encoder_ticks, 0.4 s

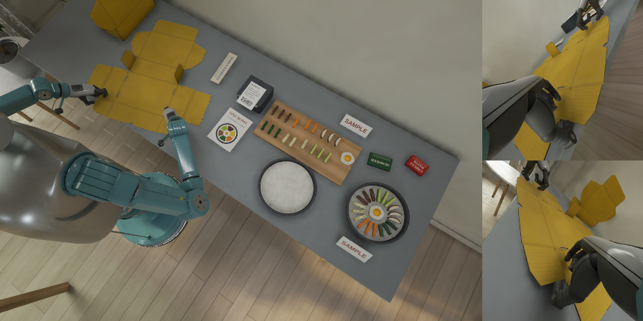R joints 5 41 -23 118 45 -51 -13, 400 -183 9, 10 9 -99, 70 70 13, 30, tips 13 16 107, 16 77 108, 6 44 74. L joints 11 51 -33 117 47 -43 -5, 401 192 9, 10 -10 -99, -70 70 -14, 30, tips 14 -15 107, 16 -77 108, 6 -44 75. Torso joints 322. Base. Camera 63 -655 1066, 24 12 -96, 31 -95 -5
2103,2519,1781,3388,2565,1465,1903,30,13,16,107,16,77,108,6,44,74,2168,2624,1669,3380,2582,1557,1986,30,14,-15,107,16,-77,108,6,-44,75,322,0,0,2048

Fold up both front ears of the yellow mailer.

2127,2512,1784,3443,2547,1402,1956,28,18,17,106,16,77,108,6,44,74,2190,2619,1682,3436,2567,1494,2037,28,18,-17,107,16,-77,107,6,-44,75,322,0,0,2048
